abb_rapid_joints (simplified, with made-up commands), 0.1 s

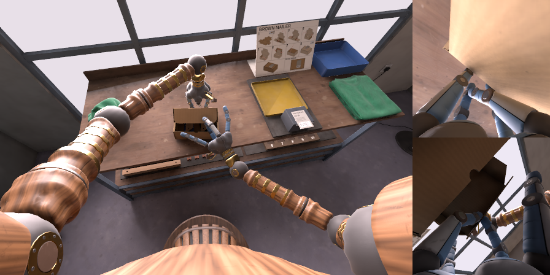R joints 87 32 -136 102 -121 -31 135, 625 -15 159, 83 51 23, -27 0 96, 0, tips 0 -8 177, 128 0 172, 2 9 178, -115 0 177. L joints 14 57 -72 67 53 -91 46, 773 16 82, 1 0 -100, -100 3 -1, 0, tips 0 -29 159, 33 -4 190, -1 -37 190, -32 -3 190. Torso joints 433. Base. Head -2 59. Camera 104 -3 862, 52 -2 -86, -3 -100 0
T_ROB_R: MoveAbsJ [86.5,32.3,-136.5,102.2,-121.4,-31.0,134.6], v10, fine, tool0;
T_ROB_R: g_MoveTo 0.0;
T_ROB_R: Set_thumb [0.0,-7.6,177.3];
T_ROB_R: Set_index [127.7,0.4,172.0];
T_ROB_R: Set_middle [1.6,9.3,177.6];
T_ROB_R: Set_ring [-115.3,0.1,177.0];
T_ROB_L: MoveAbsJ [14.3,57.3,-72.2,67.4,52.7,-91.2,45.6], v10, fine, tool0;
T_ROB_L: g_MoveTo 0.0;
T_ROB_L: Set_thumb [0.0,-28.6,159.3];
T_ROB_L: Set_index [33.3,-3.7,190.4];
T_ROB_L: Set_middle [-0.7,-36.6,190.3];
T_ROB_L: Set_ring [-32.2,-2.8,189.7];
Set_torso [433.4];
Set_base [0.0,0.0,0.0];
Set_head [-1.8,58.6];

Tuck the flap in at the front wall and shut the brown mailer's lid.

T_ROB_R: MoveAbsJ [87.0,32.5,-137.2,102.4,-120.8,-31.0,134.3], v40, fine, tool0;
T_ROB_R: Set_thumb [0.0,-5.6,176.3];
T_ROB_R: Set_index [129.5,0.4,171.1];
T_ROB_R: Set_middle [1.6,7.3,176.6];
T_ROB_R: Set_ring [-115.0,0.1,177.1];
T_ROB_L: MoveAbsJ [14.3,57.2,-72.3,67.6,52.9,-91.6,45.8], v30, fine, tool0;
T_ROB_L: Set_thumb [0.0,-31.6,156.3];
T_ROB_L: Set_index [34.3,1.3,190.4];
T_ROB_L: Set_middle [-0.7,-34.5,189.9];
T_ROB_L: Set_ring [-28.2,5.9,188.4];
Set_base [0.1,0.0,0.0];
